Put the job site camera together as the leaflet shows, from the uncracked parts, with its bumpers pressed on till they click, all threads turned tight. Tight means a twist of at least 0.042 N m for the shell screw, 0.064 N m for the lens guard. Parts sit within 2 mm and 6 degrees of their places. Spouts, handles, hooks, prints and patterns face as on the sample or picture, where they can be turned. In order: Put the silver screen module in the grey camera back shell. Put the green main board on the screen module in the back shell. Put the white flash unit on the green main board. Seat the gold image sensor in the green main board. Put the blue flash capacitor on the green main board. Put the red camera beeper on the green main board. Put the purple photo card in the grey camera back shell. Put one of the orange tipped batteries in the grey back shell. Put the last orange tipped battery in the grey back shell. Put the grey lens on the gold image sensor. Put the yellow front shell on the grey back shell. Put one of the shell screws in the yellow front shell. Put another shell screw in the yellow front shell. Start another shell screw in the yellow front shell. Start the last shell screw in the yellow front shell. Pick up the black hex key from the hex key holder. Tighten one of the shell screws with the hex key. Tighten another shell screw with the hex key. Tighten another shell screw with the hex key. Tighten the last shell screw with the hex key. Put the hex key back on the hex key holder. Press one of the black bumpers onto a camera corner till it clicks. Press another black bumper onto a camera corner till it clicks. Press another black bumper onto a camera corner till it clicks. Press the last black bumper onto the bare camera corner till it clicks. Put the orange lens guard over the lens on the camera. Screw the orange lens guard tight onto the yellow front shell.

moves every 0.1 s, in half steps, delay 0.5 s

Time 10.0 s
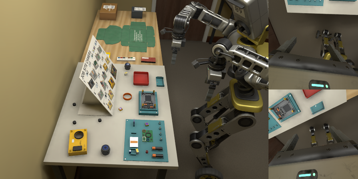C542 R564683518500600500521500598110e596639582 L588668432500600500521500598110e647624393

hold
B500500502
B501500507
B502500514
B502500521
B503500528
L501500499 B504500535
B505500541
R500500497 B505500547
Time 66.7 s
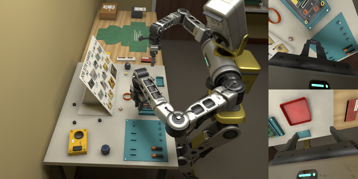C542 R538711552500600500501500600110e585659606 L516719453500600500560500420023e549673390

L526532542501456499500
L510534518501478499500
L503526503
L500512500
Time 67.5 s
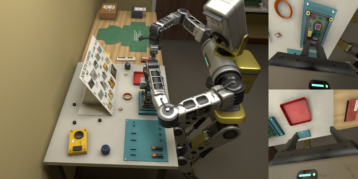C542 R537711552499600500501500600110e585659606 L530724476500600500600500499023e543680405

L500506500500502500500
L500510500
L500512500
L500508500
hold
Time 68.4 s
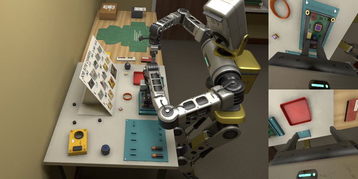C542 R538711552499600500501500600110e585659606 L530727476500600500600500499023e544682405

L500520500
L500512500
L500502500
L500500500
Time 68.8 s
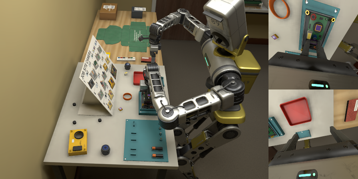C542 R538711552499600500501500600110e585659606 L530728476500600500600500499023e544683405

hold
hold
hold
L500500500499500501510
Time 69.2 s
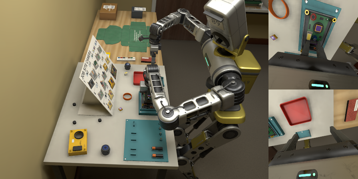C542 R538711552499600500501500600110e585659606 L530729476500600500600500499023e544683405

L500500500499500501505
L500500500500500500500
hold
L500498500e499492499
L500484500
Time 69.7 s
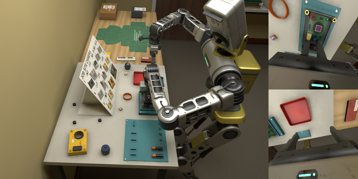C542 R538711552499600500501500600110e585659606 L530729476500600500600500499023e544683405

L501470496500502500500
L504460470500518500500
L506460439500536500500
L509474411500550500500
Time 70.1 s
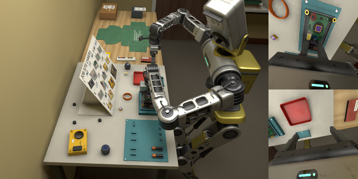C542 R537711552499600500501500600110e585659606 L530729476500600500600500499028e544683405

L511492394500560500500
L513500390500566500500
L513504390500570500500
L513506390499572499500
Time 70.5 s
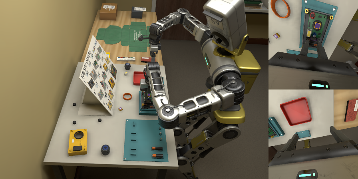C542 R537711552499600500501500600110e585659606 L531724473500600500600500493028e544679403

L513504387499574499500
L511504388500574500500
L513508390500572500500
L513518392500568500500
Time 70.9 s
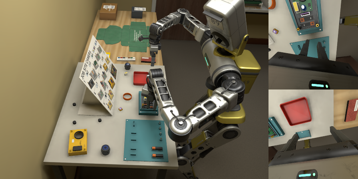C542 R537711552500600500501500600110e585659606 L533720451499600500588501452028e554676383

L511530399499562501500
L507546426499550501500
L504556456499536499500
L503540480499520499500
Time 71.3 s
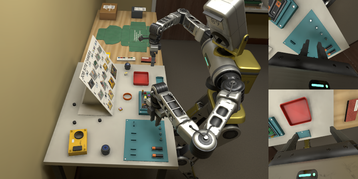C542 R537711552499600500501500600110e585659606 L535721427500600501550501413028e572673365

hold
L500500500
hold
hold
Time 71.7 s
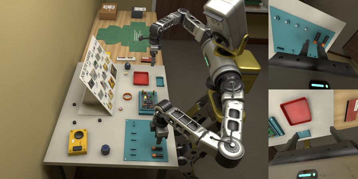C542 R538711551499600500501500600110e585659606 L538728406500600501507501400028e590670356

hold
L499508501500500500496
L499518501
L501524501
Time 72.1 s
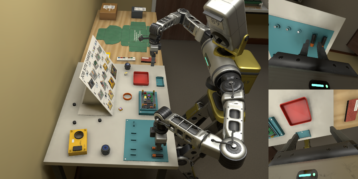C542 R538711552499600500501500600110e585659606 L538733404500600500498500400028e591670356

L501522501
L500514500
hold
hold
hold
